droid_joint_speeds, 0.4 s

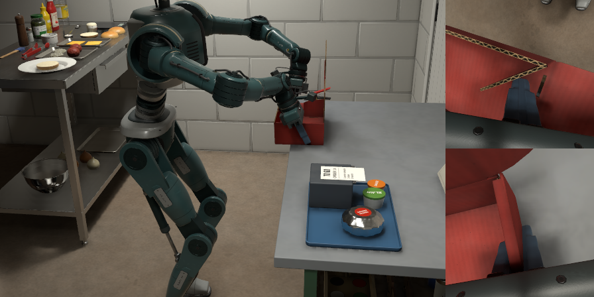R joints 79 37 -99 105 -129 71 -101, 512 -133 21, 45 -1 -90, -3 -100 0, 9. L joints 77 38 -92 94 -81 66 -128, 454 89 29, -11 -38 -92, -3 92 -38, 0. Torso joints 413. Base. Camera 532 -1845 757, -16 90 -41, 99 16 -4

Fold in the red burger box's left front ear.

[0.00, 0.00, 0.00, 0.00, 0.00, 0.00, 0.00, 1.00, -0.01, -0.07, -0.03, 0.16, -0.04, 0.01, 0.26, 1.00, 0.000, 0.000, 0.000, 0.000]
